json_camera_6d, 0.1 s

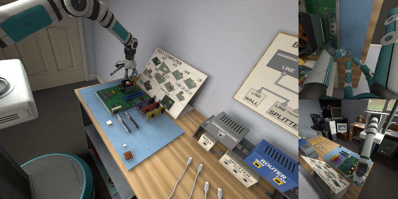R -157 -162 1019, -17 76 62, 20 -59 78, 23, tips 0 -20 146, 113 -36 129, 12 16 146, -11 16 146, -112 -36 130. Base. Camera 581, 17 -76 -62
{"arm": {"position": [-0.157, -0.162, 1.019], "rotation": [-0.966, -0.254, 0.052, 0.198, -0.593, 0.781], "gripper": 0.023, "thumb": [0.000, -0.020, 0.146], "index": [0.113, -0.036, 0.129], "middle": [0.012, 0.016, 0.146], "ring": [-0.011, 0.016, 0.146], "little": [-0.112, -0.036, 0.130]}, "base": [0.000, 0.000, 0.000]}

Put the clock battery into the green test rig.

{"arm": {"position": [-0.157, -0.160, 1.020], "rotation": [-0.966, -0.254, 0.052, 0.198, -0.593, 0.781], "gripper": 0.024, "thumb": [0.000, -0.020, 0.147], "index": [0.113, -0.036, 0.129], "middle": [0.012, 0.017, 0.147], "ring": [-0.011, 0.016, 0.146], "little": [-0.114, -0.037, 0.128]}, "base": [0.000, 0.000, 0.000]}
